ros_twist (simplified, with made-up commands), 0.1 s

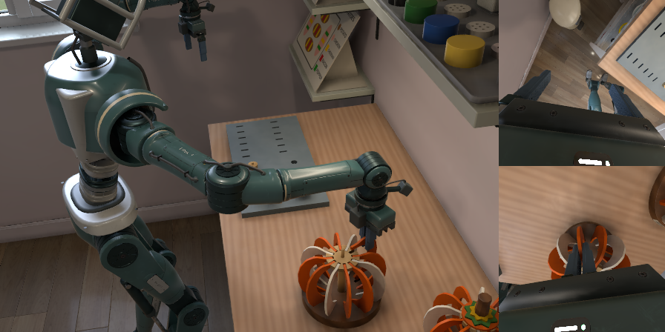R 410 -626 997, 0 1 -100, 5 -100 -1, 5. L 453 344 1106, 0 0 -100, 0 -100 0, 110. Base. Camera -226 -1319 1902, 37 72 -59, 86 -50 -7

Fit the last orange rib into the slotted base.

right_twist: {linear: {x: 0.003, y: 0.005, z: -0.018}, angular: {x: 0.00, y: 0.00, z: 0.00}}
right_gripper: {position: 0.000}
left_twist: {linear: {x: 0.000, y: 0.000, z: 0.000}, angular: {x: 0.00, y: 0.00, z: 0.00}}
left_gripper: {position: 0.110}
cmd_vel: {linear: {x: 0.000, y: 0.000}, angular: {z: 0.00}}
